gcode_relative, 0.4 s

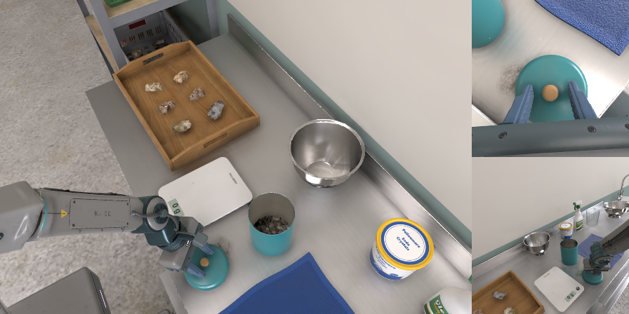R 434 43 41, 28 -29 -92, -73 -68 0, 46. Camera 408 -276 872, 23 53 -81, 87 -50 -7

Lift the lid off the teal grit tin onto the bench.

G91 G1 X1.8 Y0.2 Z18.9 A-0.3 B-0.8 C-0.1 S74.4
